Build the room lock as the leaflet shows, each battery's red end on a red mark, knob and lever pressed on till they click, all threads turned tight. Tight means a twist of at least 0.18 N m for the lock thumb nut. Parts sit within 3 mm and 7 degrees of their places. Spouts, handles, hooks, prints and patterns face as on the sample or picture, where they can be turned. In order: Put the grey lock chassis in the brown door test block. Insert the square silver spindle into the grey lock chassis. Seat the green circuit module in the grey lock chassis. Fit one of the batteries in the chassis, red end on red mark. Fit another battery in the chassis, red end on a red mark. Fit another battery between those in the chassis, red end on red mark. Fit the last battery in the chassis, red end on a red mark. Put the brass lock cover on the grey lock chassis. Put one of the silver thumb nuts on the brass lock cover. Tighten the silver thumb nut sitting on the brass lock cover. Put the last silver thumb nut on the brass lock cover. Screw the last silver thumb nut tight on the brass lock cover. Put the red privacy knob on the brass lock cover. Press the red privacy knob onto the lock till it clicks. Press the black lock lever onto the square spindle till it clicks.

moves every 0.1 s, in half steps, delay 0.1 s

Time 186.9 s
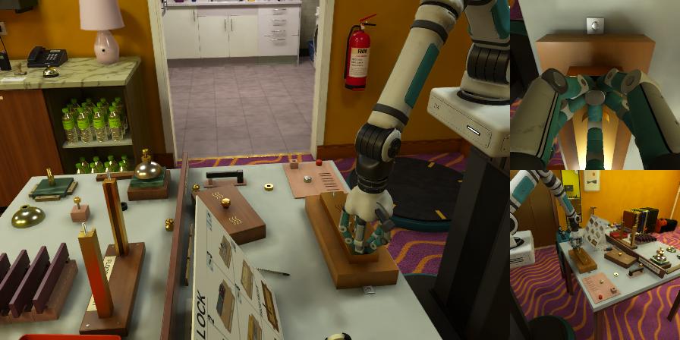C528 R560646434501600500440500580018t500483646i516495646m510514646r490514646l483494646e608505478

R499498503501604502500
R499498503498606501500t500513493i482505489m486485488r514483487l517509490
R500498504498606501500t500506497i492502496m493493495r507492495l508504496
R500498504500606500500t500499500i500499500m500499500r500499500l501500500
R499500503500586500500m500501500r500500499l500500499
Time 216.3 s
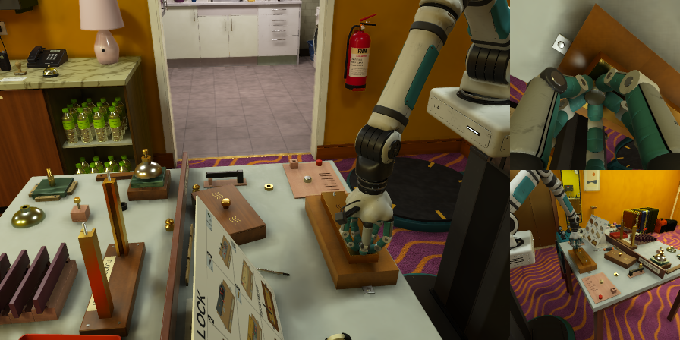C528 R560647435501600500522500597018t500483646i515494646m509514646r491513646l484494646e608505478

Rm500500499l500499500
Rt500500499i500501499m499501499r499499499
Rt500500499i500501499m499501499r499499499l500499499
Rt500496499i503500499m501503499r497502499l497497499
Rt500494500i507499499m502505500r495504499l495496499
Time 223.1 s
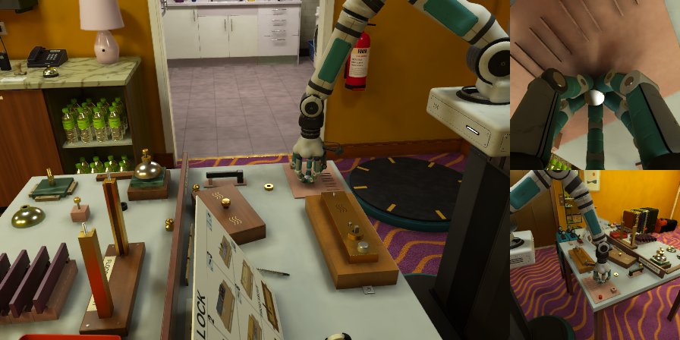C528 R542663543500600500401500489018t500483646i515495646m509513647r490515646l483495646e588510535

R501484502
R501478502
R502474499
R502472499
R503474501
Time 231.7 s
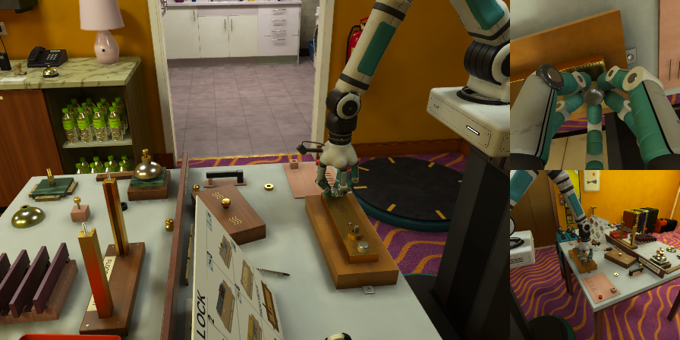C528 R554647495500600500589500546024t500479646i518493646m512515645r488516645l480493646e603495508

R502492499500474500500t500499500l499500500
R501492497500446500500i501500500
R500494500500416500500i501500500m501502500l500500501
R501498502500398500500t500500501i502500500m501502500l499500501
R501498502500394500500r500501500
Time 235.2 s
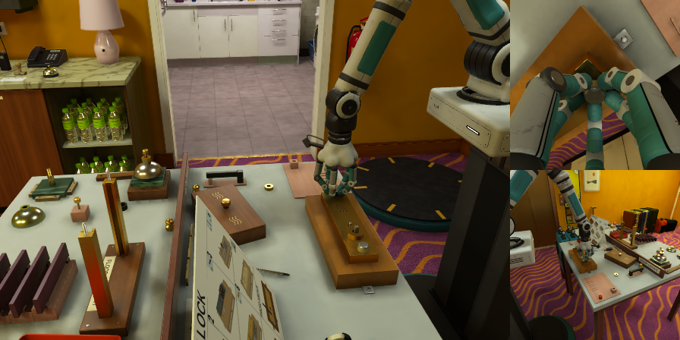C528 R554646494500600500600500492022t500481647i517494648m511515648r489515648l482494647e603495508

R503500501500596500500t500514491i480507486m486481486r514481486l523508486
R501496502500602500500t500514492i480507487m486481486l523507486
R502496504500604500500t500514492l522507486
R502496504500604500500l521508487
R502496504500604500500
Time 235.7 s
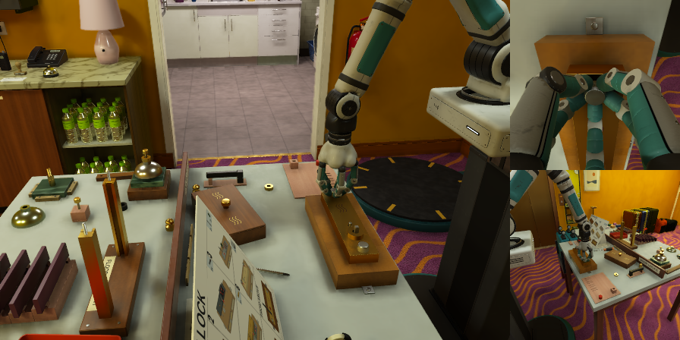C528 R554646494500600500550500414019t500483646i516494646m510514646r490514646l484494646e603495508

R502496504500604500500i480508487
R504496503500604500500
R504496503500604500500
R503496501500604500500
R503496501500604500500
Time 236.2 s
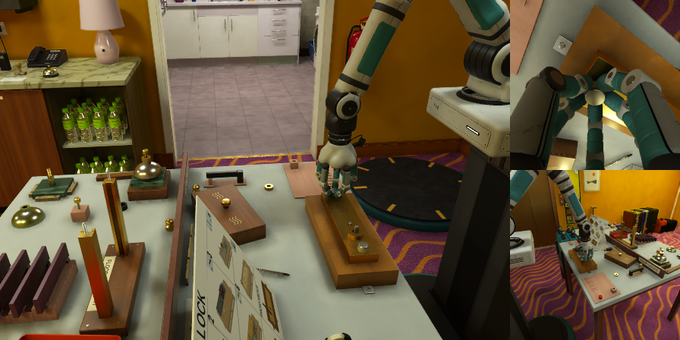C528 R554647494500600500466500406019t500483646i516495646m510514646r490514646l484495646e603495508

R502496504500604500500
R502496504500604500500
R503496501500604500500
R503496501500604500500r511482488
R501496502500604500500
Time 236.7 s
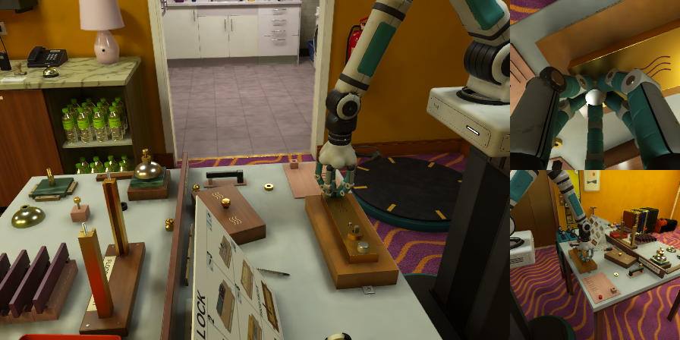C528 R554647494500600500403500475019t500483646i516495646m510514646r490514646l484495646e603495508

R501496502500604500500
R501496502500604500500
R502496504498604501500
R502496504498604501500
R501496502500604500500
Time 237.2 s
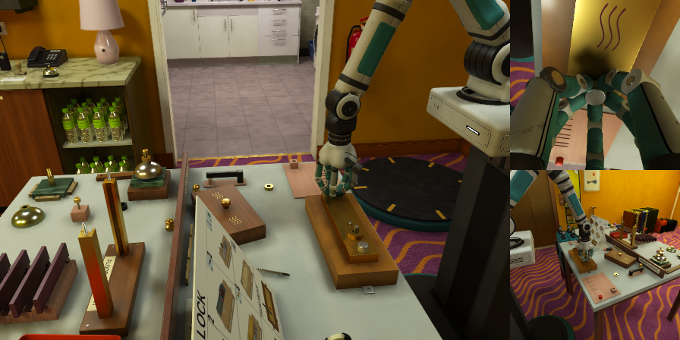C528 R554647494500600500425500566018t500483646i516495646m510514646r490513646l484494646e602495508

R501496502500604500500
R501496502500604500500
R501496502500606500500
R501496502500604500500
R501496502500604500500t500513492r510483488l519508487
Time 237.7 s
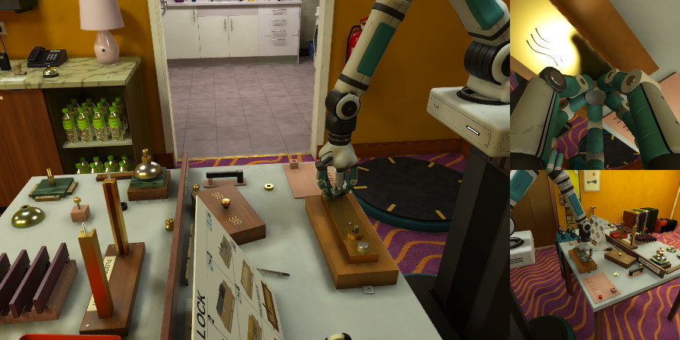C528 R554647494501600500522500598018t500483646i516495646m510514646r490513646l484494646e602495508

R502496504501604502500t500506497i490504495m493491495r505491495l510504495
R502496504501604502500t500499500i500500501m500499500r501500500l501500500
R501496502498584501500i501500500m501500500r500501500l500501500
R501498502498544501500m500501499l500500499
Rt500500499i500500499m500501499r500500499l500500499
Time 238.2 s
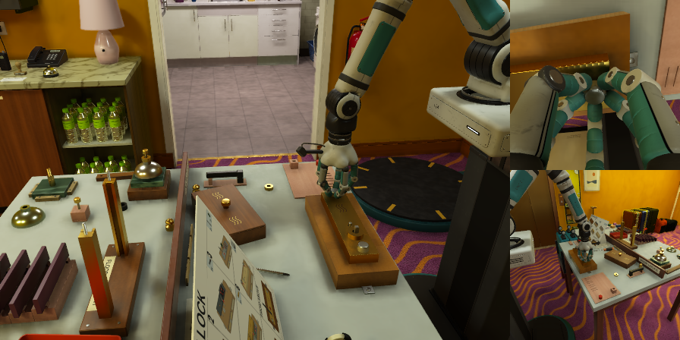C528 R554646494500600500586500551022t500481646i518494647m511515647r489515647l483494647e603495508

Rt500499499i501500499r499500499l499499499
Rt500497499i503499499m502502499r498502499l498499499
Rt500497500m502502500l497499499
R504496503500490500500t500499501m501501500l499499500
R504494503500474500500t500500501i502500501m501501501r499502501l498499501
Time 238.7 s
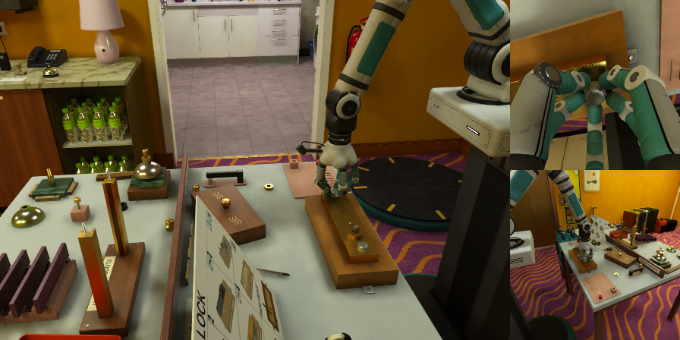C528 R554646494500600500589500546027t500478645i520493646m513517646r487517646l480493646e602495508

R501494502500446500500t500500501l498500501
R501496502500416500500t500499500
R501498502500398500500t500499500
R503500501500394500500
R503500501500394500500
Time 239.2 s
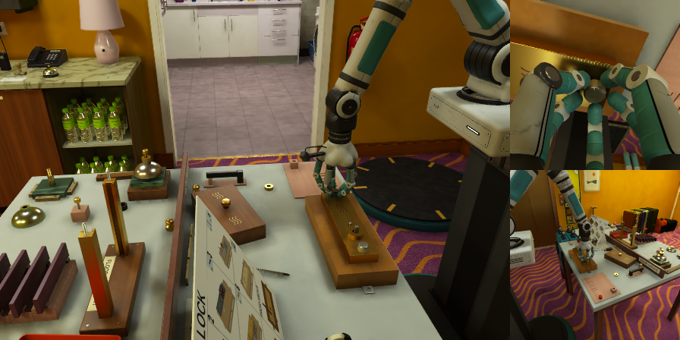C528 R554646494500600500548500588030t500477646i522493647m514519647r487518647l478493647e603495508

R502498504500394500500
R502498504500394500500
R501498502500394500500
R503498501500392500500
R501498502500392500500
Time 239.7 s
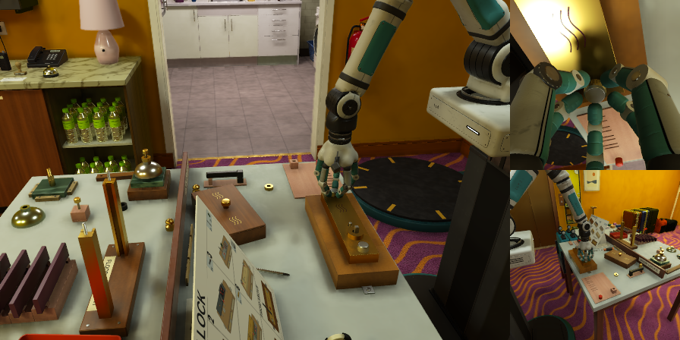C528 R554646494500600500453500588030t500477646i522493647m514519647r487518647l478493647e603495508

R501498502499394498500
R502498504499394498500
R502498504500394500500
R503498501498394501500
R503500501500392500500
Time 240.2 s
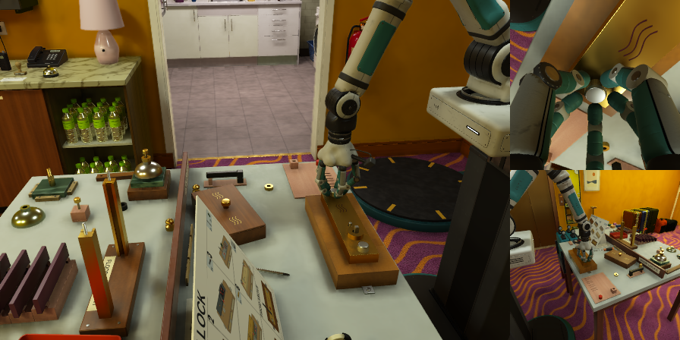C528 R554646494500600500400500498030t500477646i522493647m514519647r487518647l478493647e603495508

R501500502500392500500
R501498502500394500500
R501498502500394500500
R501498502500392500500
R501498502500392500500
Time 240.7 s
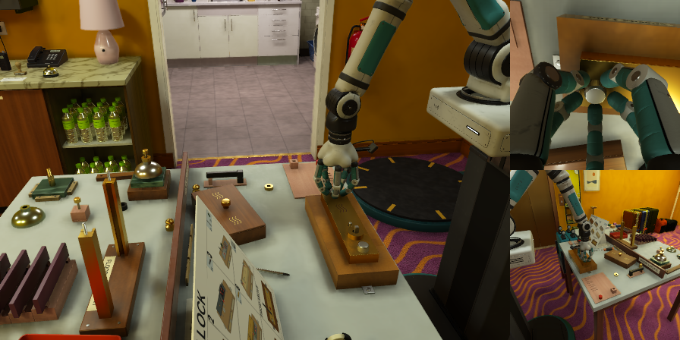C528 R554646494500600500439500421030t500477646i522493647m514519647r487518647l478493647e603495508

R504498503500394500500
R504498503500394500500
R501498502500394500500
R501498502498394501500
R501500502498392501500
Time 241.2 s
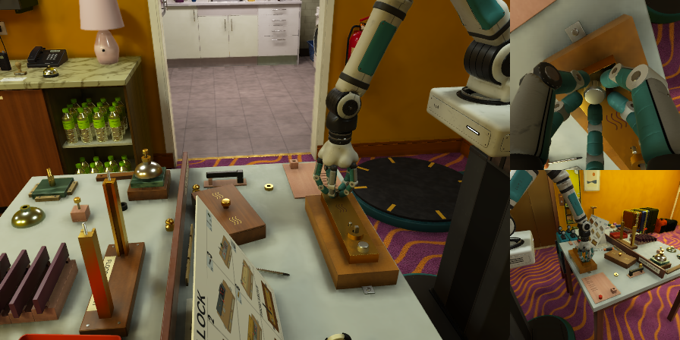C528 R554646494500600500534500406030t500477646i522493647m514519647r487518647l478493647e603495508

R501498502500392500500
R503498501500394500500t500502500i498500500m498498500r501498500l502501500
R503500501500394500500t500504500i495501500m497496500r503496500l505502500
R502500504500402500500m497495500r503496500
R502500504500442500500t500504501i495502500m497495500r503496500l505502500
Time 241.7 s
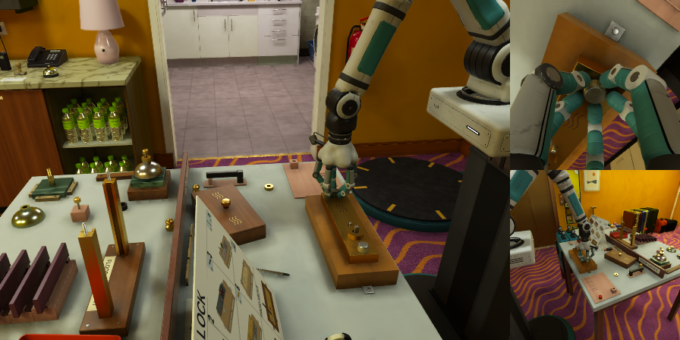C528 R554646494500600500597500478026t500479646i520493647m512517647r488517647l480494647e603495508

R501498502500492500500t500504501i495502500m496495500r503496500l501500500
R501498502500532500500t500502498i495501497m497495497r503496497l506502497
R501500502498558501500t500508494i487504492m491488491r508489492l515505492
R501500502498580501500t500513491i481506487m487483486r512483487l521507487
R501498502500596500500t500512493i483506489m488485488r510485489l519506488
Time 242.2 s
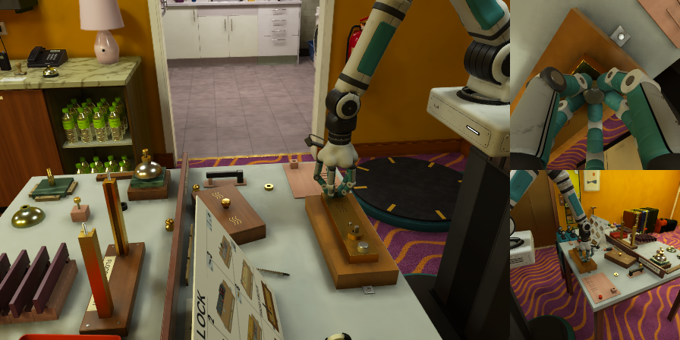C528 R554646494500600500598500480019t500482646i517494646m511513647r490514647l482494647e602495508

R501496502500604500500t500512493i482506488m487484487r511484488l521506487
R501496502500604500500t500514492i480507487m485483486r512482487l523506486
R501496502500604500500
R501496502502604499500
R502496504502604499500i480506487l522506486
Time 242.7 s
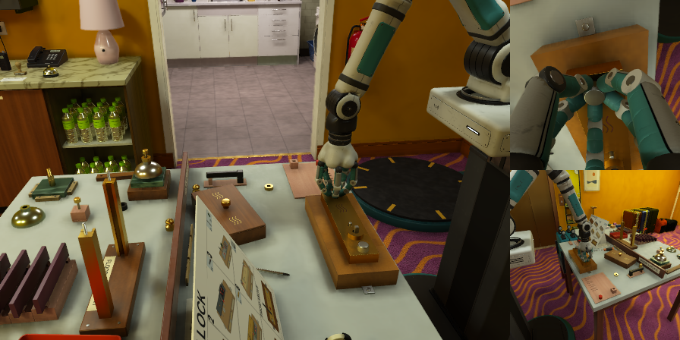C528 R554647494500600500542500409018t500483645i516495646m510513646r490514646l483495646e602495508

R502496504500604500500
R502496504500604500500
R502494504500604500500
R502496504500604500500
R502496504500604500500
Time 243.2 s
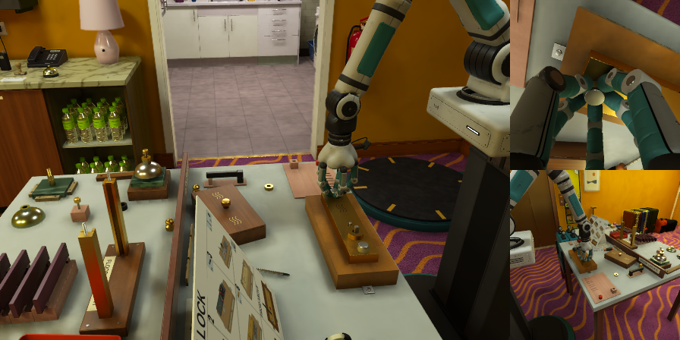C528 R554647494500600500449500414018t500483645i516495646m510513646r490514646l483495646e602495508

R502494504500604500500
R502496504500604500500m484484486
R504496503500604500500
R504494503500604500500
R504496503500604500500
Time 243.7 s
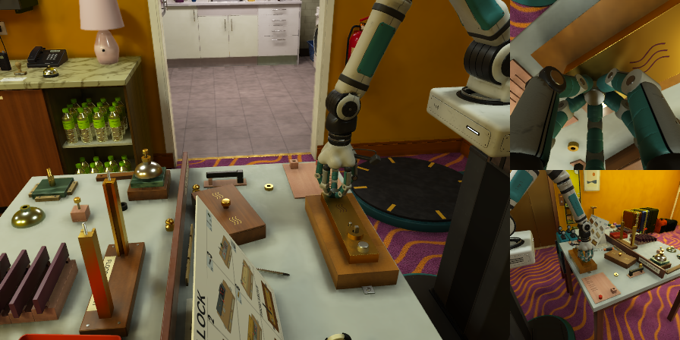C528 R554647494500600500400500494018t500483645i516495646m510513646r490513646l483495646e602495507

R504496503500606500500
R504494503500606500500
R504494503500604500500
R504496503498604501500
R504496503498604501500
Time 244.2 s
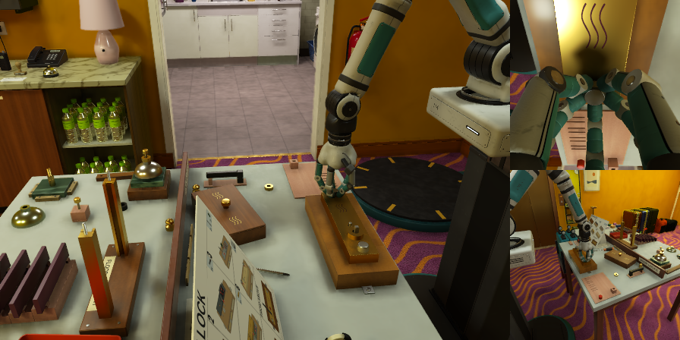C528 R554647494500600501439500579018t500483645i516495646m510513646r490513646l483495646e602495507

R504494503500604500500
R503496501499604498500
R503496501500604500500i479505487m484484486r512483487l522505486
R503494501500604500500t500513493i480504488m485484487r512484488l521505487
R503494501500604500500t500506497i490502495m492492495r506492495l511503495
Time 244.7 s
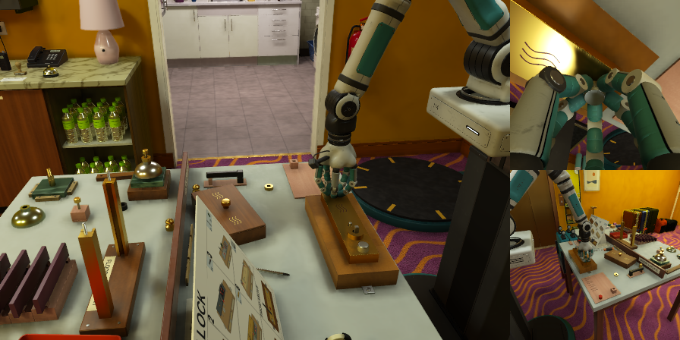C528 R554647494500600500531500595018t500482645i516495646m510513646r490513646l483494646e602495508

R501496502498604501500t500500499i500501500m500500501r500500501l500501500
R501496502501584502500t500500499i501500500m500501500r499500500
R501496502500544500500t500500499m500500499r500500499l500500499
Rt500500499i500500499m500501499r500500499l500500499
Rt500499500i501500499m500501499r499501499l499499499
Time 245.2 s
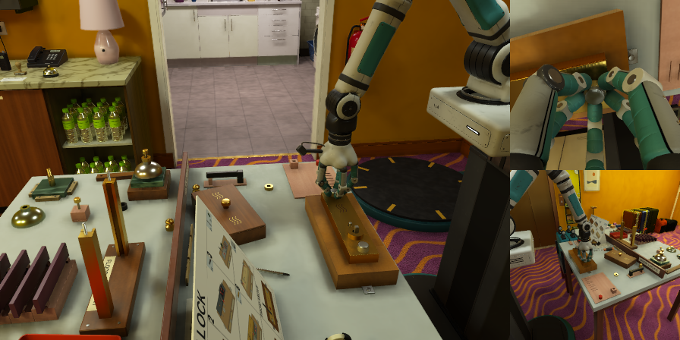C528 R554647494500600500589500546022t500480646i518494647m512515647r489515647l481494647e602495508

Rt500497500i503500499m501502499r498502499l498499499
R503496501501492502500m501502499l498499500
R504496503501478502500t500499500
R504496503500452500500i502499500m502503500r499502500l498499500
R501496502499422498500t500499501i501499501r499502501l498499500
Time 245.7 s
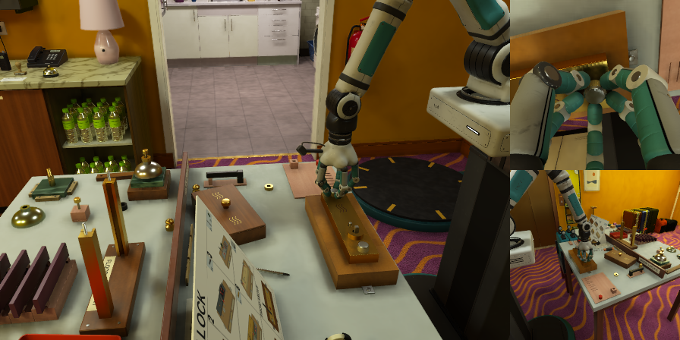C528 R554646494500600500585500552027t500478645i521494645m513517646r487517646l479493646e603495508

R501498502500402500500i501499501m501502501
R501498502500394500500i501499501
R503498501500392500500t500499500
R501498502498394501500
R502498504500394500500
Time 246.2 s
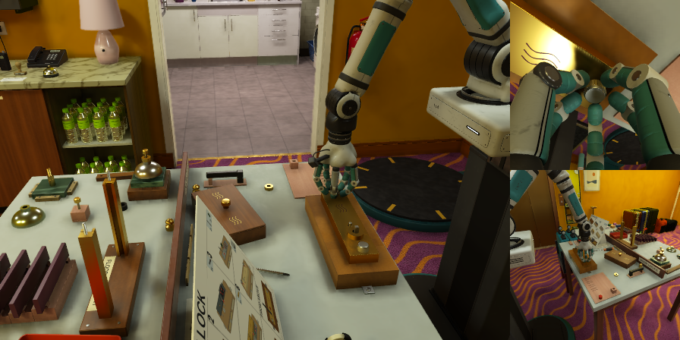C528 R554646494500600500504500600032t500476646i522493646m514519647r486519647l477493646e603495508

R502498504500394500500
R501498502500392500500
R501498502500392500500
R503498501500394500500
R503500501499394498500
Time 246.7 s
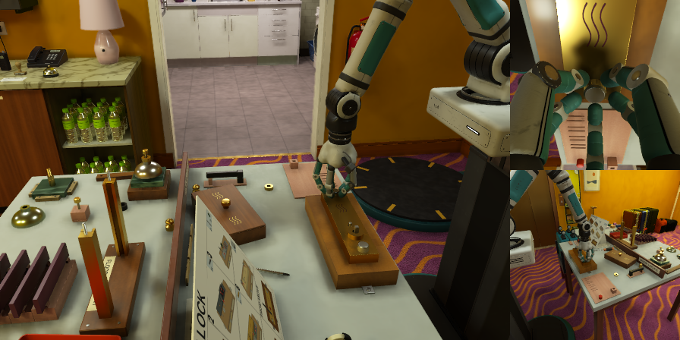C528 R554646494500600500418500558032t500476646i522493646m514519647r486519647l477493646e603495508

R501500502500394500500
R502498504500394500500
R502498504500392500500
R501498502500392500500
R501498502500394500500
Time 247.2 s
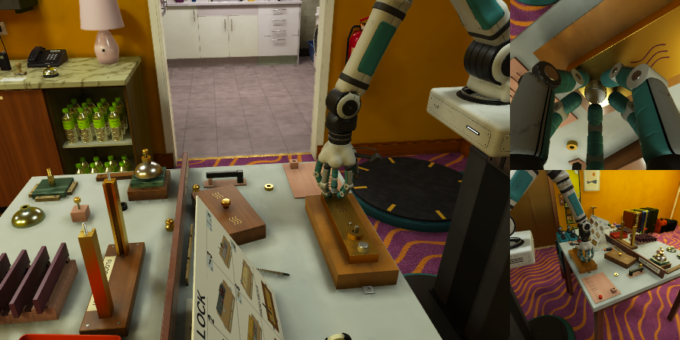C528 R554646494500600500407500463032t500476646i522493646m514519647r486519647l477493646e603495508

R503498501500394500500
R503498501500394500500
R501498502500392500500
R501498502500392500500
R502498504500394500500
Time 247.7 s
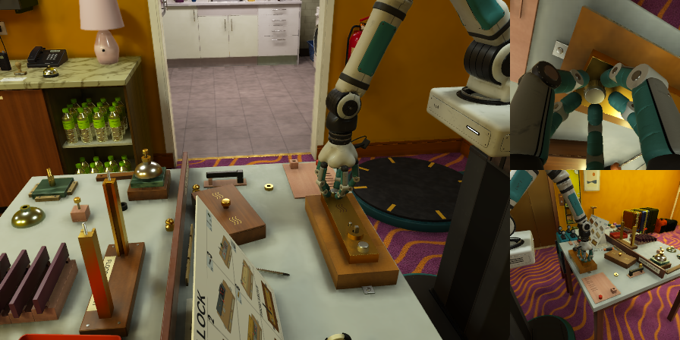C528 R554646494500600500471500404032t500476646i522493646m514519647r486519647l477493646e603495508

R504498503500394500500
R503500501500394500500
R501500502500394500500
R501498502500392500500
R501498502500392500500t500501500i499500500m498498500r501499500l501500500
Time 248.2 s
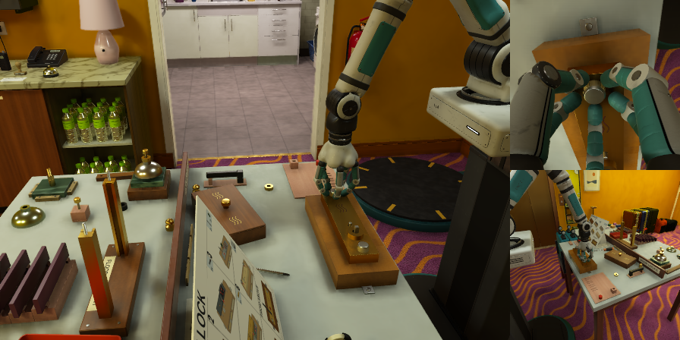C528 R554646494500600500565500424032t500476646i522493646m514519647r486519647l477493646e603495508

R501498502500394500500t500504500i495501500m497496500r503496500l504501500
R502500504498398501500m496496500
R504500503498434501500t500504500i495502500m496495499r503496500l504502500
R503498501500482500500t500504500i495502500m496495499r503496500l504502500
R501498502500524500500t500504500i500501500m498497500r501500500l504502500
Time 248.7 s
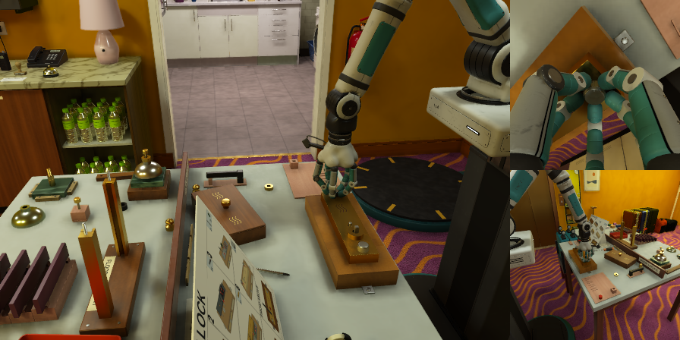C528 R554647494500600500600500502022t500480646i518494647m511515647r488515647l481494647e603495508

R501500502500554500500t500501499i497501498m498497498r503497498l502501499
R501500502500578500500t500507496i488504493m492490493r508489493l510503494
R501498502500594500500t500512493i481507489m488484488r512483488l517504489
R501498502500602500500t500515492i477508486m486481485r514480486l521506487
R501496502500604500500t500514492i478509486r514481486
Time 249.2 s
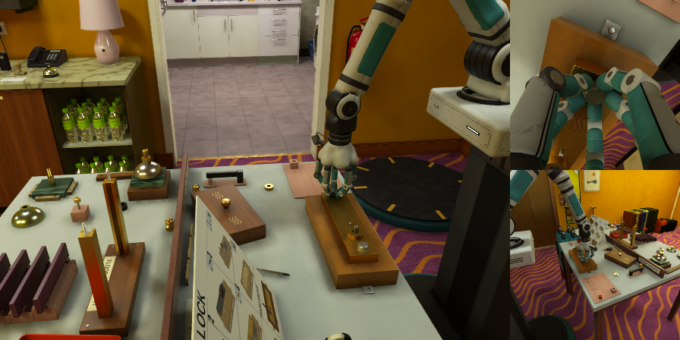C528 R554647494500600500582500442019t500482646i516494646m510513646r489514646l483495646e602495507

R501496502500604500500
R502496504501604502500m486482486l520505488
R502496504501604502500i479509486
R502496504500604500500
R502496504500604500500
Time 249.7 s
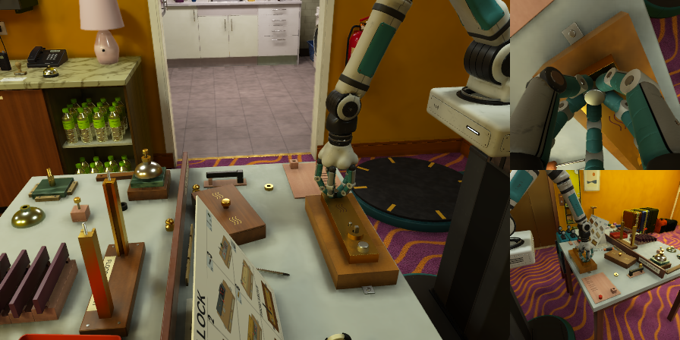C528 R554647494500600500498500400018t500483646i516494646m510513646r489513646l483495646e602495507

R502496504500604500500
R502496504500604500500
R502496504500604500500i480510487r515483486
R502496504500604500500
R502496504500604500500
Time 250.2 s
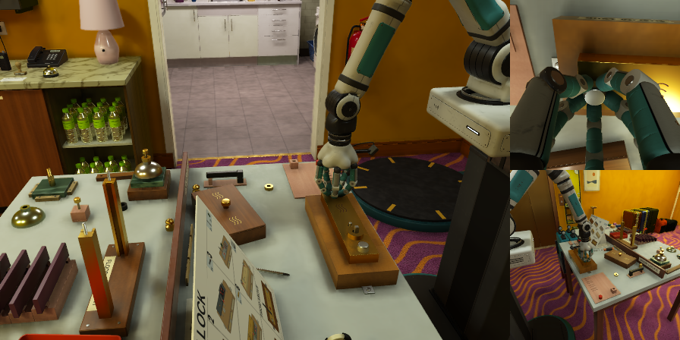C528 R554647494500600500416500445018t500483646i516494646m510513646r489513646l484495646e602495508

R502496504500604500500
R504496503500604500500
R504496503500604500500
R502496504500604500500
R502496504500604500500
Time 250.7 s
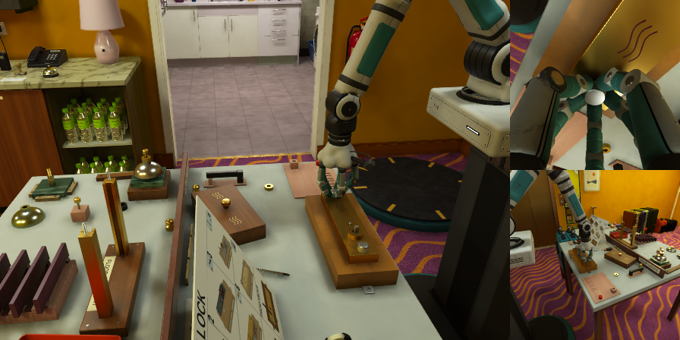C528 R554647494500600500404500529018t500483646i516494646m510513646r489513646l484495646e602495508

R504496503500604500500
R504496503500604500500
R504496503500604500500
R503496501500604500500i480511486m485482485r515483486l520504488
R501496502500604500500
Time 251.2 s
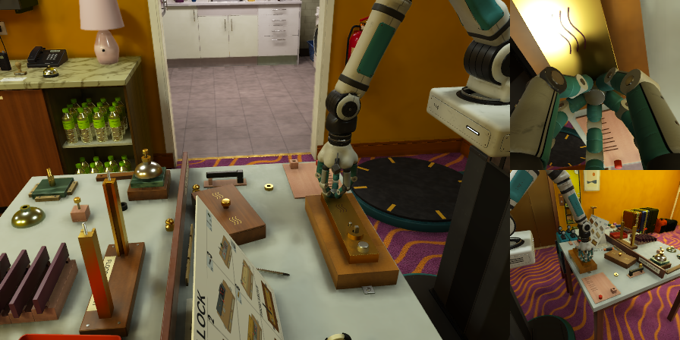C528 R554647494500600500479500598018t500483646i516494646m510513646r489513646l484495646e602495508

R502496504500604500500
R503496501500604500500
R503496501500604500500t500508496i488507493m492490493r509490493l511503494
R502496504500604500500t500501500i499501500m499499500r501499500l501500500
R501496502498590501500t500499500i501500500m500501500r500501500l499500500
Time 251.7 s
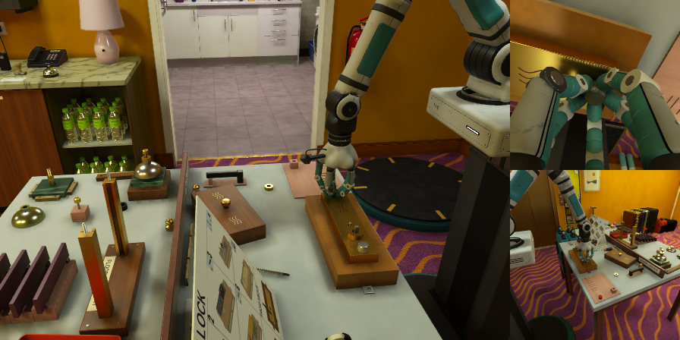C528 R554647494500600500562500579018t500483646i516494646m509514646r489514646l484494646e602495507

R503496501498552501500
R501498502500518500500t500499499i500500499m500500499r500500499l500500499
Ri500500499m500500499l500499499
Rt500497499i503499499m501502499r498502499l498498499
Rm501502499l497498499
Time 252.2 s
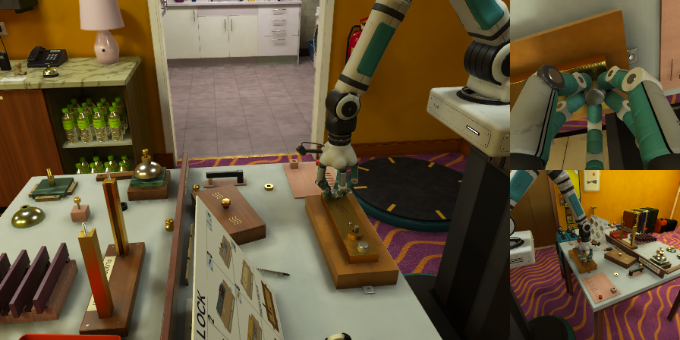C528 R554647494500600500589500545023t500480646i518493646m511515647r488516647l481494646e602495508

R504496503500492500500t500499500l498499500
R504494503500478500500m501502500r499502500
R501494502500456500500t500500501i502500501m502502501l499500501
R501496502500424500500t500499501r500501501
R501498502500402500500
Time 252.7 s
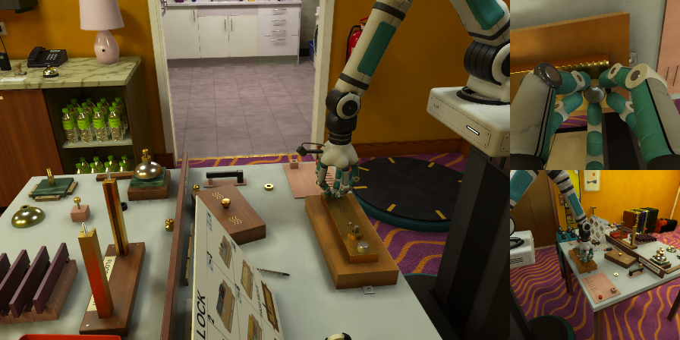C528 R554646494500600500575500566029t500478646i521492646m513518646r486518646l478493646e603495508

R501498502498394501500t500499500
R501498502498394501500
R504498503500394500500t500499500
R504500503500392500500
R501500502500392500500
